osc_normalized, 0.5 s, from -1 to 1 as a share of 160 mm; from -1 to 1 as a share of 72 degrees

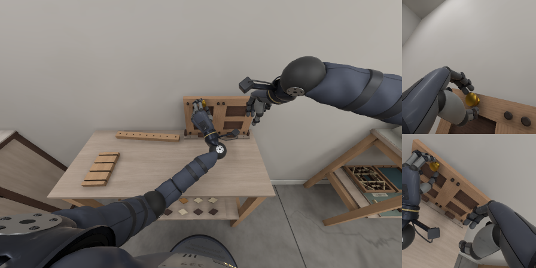R 532 -87 302, 1 0 -100, 98 22 1, 32, tips 15 24 124, 24 70 125, 6 70 126, -10 40 66, -22 39 60. L 644 114 249, 98 21 0, 14 -64 -76, 33, tips 15 -23 124, 23 -71 125, 6 -71 125, -10 -40 66, -22 -40 60. Base. Head 12 47. Camera 128 16 617, 67 14 -73, 21 -98 0

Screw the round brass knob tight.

[0.000, 0.000, 0.000, 0.000, 0.000, 0.000, 0.34, 0.000, 0.000, 0.000, 0.000, 0.000, 0.000, 0.000, 0.000, 0.000, 0.000, 0.000, 0.000, 0.000, 0.000, 0.000, 0.003, -0.001, -0.001, 0.000, 0.000, 0.000, 0.48, -0.001, -0.021, 0.000, 0.000, 0.025, 0.000, 0.000, 0.031, 0.000, 0.000, 0.000, 0.000, 0.000, 0.000, 0.000, 0.000, 0.000, 0.000, 0.000, 0.000]
